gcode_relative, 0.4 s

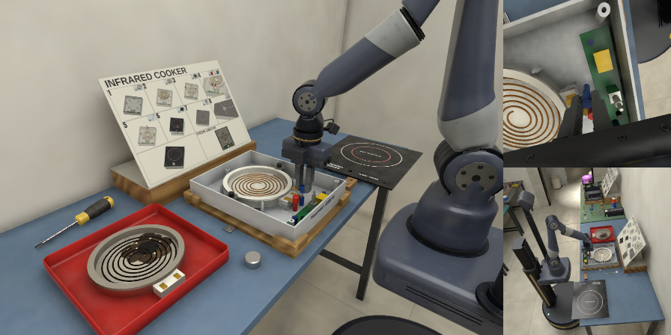R 373 108 69, 0 0 -100, -100 -1 0, 15. Base. Camera 41 719 466, 57 -69 -45, -77 -63 0

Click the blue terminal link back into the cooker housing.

G91 G1 X-0.3 Y0.1 Z-15.0 A0.0 B0.0 C0.0 S0.0
